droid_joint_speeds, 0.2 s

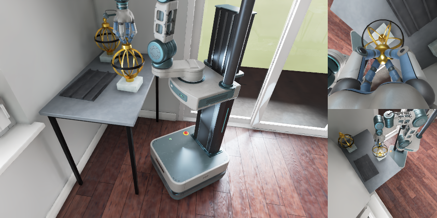R joints 19 47 -14 113 -2 81 63, 328 -288 1072, 0 1 -100, -59 -81 -1, 23, tips 0 -21 158, 22 0 158, 0 21 158, -21 0 157. Torso joints 568. Base. Camera 653 804 1457, -37 -69 -62, -89 46 2

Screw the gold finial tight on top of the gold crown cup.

[-0.22, 0.35, 0.12, -0.09, -0.04, -0.02, 1.89, 0.95, 0.000, 0.000, 0.000, 0.000, 0.000, 0.000, 0.000, 0.000, 0.000, 0.000, 0.000, 0.000, 0.000, 0.000, 0.000, 0.00]
